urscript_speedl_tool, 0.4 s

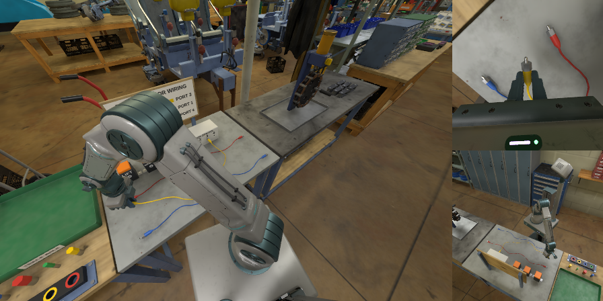R -394 621 254, 0 100 0, -13 0 99, 13. Base. Camera 707, 0 75 66, 100 0 0

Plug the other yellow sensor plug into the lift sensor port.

speedl(in_tool([0.040, 0.095, -0.009, 0.00, 0.00, 1.05]), a=5)
rq_move(255)
set_base([0.000, 0.000, 0.000])
